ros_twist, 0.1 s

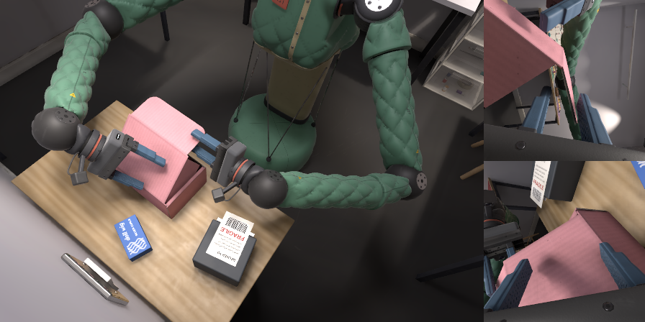R 877 34 143, -34 72 -60, 58 -35 -74, 88. L 759 83 186, -1 -100 1, -33 1 94, 34. Base. Camera 1054 367 788, -45 -23 -86, -57 82 8

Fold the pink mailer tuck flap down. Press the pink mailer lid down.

right_twist: {linear: {x: 0.000, y: 0.000, z: 0.000}, angular: {x: 0.00, y: 0.00, z: 0.00}}
right_gripper: {position: 0.088}
left_twist: {linear: {x: -0.002, y: -0.001, z: 0.018}, angular: {x: 0.02, y: 0.56, z: 0.00}}
left_gripper: {position: 0.034}
cmd_vel: {linear: {x: 0.000, y: 0.000}, angular: {z: 0.00}}
